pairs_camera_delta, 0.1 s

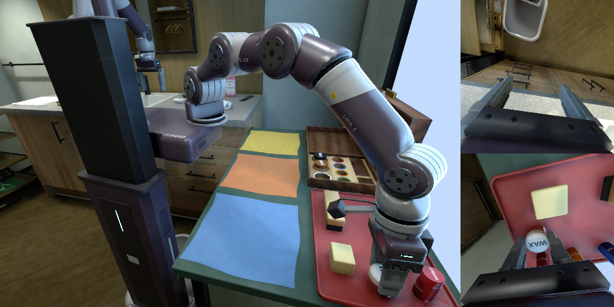R 283 224 404, 13 90 43, 28 -44 85, 45. L -361 -306 1022, 3 89 45, -96 -9 26, 94. Base. Camera 431, -4 -89 -45

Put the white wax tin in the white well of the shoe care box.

R: position x=+0 y=-9 z=-4 rotation rx=+0.0 ry=+0.0 rz=+0.1 grip=-5 | L: position x=+0 y=+0 z=+0 | base forward=+0 left=+0 turn_left=+0.0
